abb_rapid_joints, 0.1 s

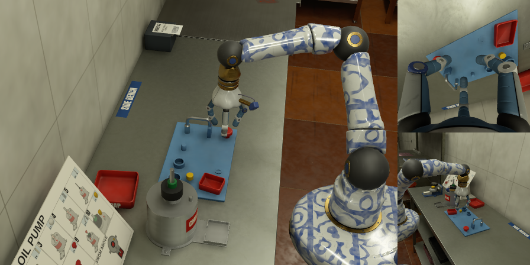R joints -99 -47 -93 102 -47 80 -18, 453 -174 143, 0 1 -100, 83 55 1, 54, tips 0 -35 147, 30 17 147, -30 17 147. Torso joints 537. Base. Camera 374 1039 1159, 10 -75 -65, -99 -15 2
MoveAbsJ [-98.9,-46.7,-93.0,101.6,-46.8,79.6,-18.2], vmax, fine, tool0;
g_MoveTo 53.7;
Set_thumb [0.0,-35.1,146.6];
Set_index [30.1,17.4,146.6];
Set_middle [-30.1,17.3,146.6];
Set_torso [537.2];
Set_base [0.0,0.0,0.0];

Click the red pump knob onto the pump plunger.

MoveAbsJ [-97.4,-49.3,-97.6,99.3,-49.9,78.2,-19.4], vmax, fine, tool0;
g_MoveTo 53.4;
Set_thumb [0.0,-35.3,146.6];
Set_index [30.3,17.4,146.6];
Set_middle [-30.1,17.5,146.5];
